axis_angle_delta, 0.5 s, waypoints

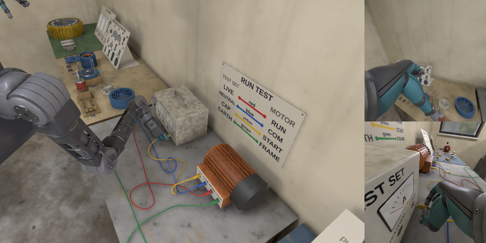R 455 -410 35, 28 -33 -90, -77 -64 0, 1, tips 19 35 106, 20 58 107, 6 45 63, -10 43 56. L 574 318 561, 20 -47 -86, -98 -2 -22, 96, tips 15 12 123, 21 -106 124, 4 -106 125, -13 -107 122. Base. Camera -310 -702 840, 73 20 -65, 26 -96 0

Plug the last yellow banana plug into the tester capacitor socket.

right position: 0.6 -0.5 0.1; rotation: 0.13 -0.45 -0.88 1.1; gripper: 0.0; thumb: 0.3 1.9 -1.1; index: 0.3 -1.8 -1.2; middle: 0.0 0.0 0.0; ring: 0.0 -0.1 0.1
base: 0.0 0.0 0.0
